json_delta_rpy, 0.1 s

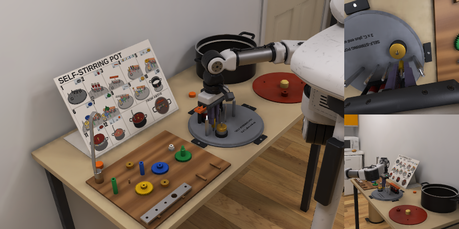R 636 30 61, 0 0 -100, -13 99 0, 13. Base. Camera -193 831 835, 67 -50 -54, -63 -78 -6

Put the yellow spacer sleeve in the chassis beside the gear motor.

{"arm": {"position": {"x": -0.1, "y": 0.2, "z": -4.8}, "grip": 0.06}}
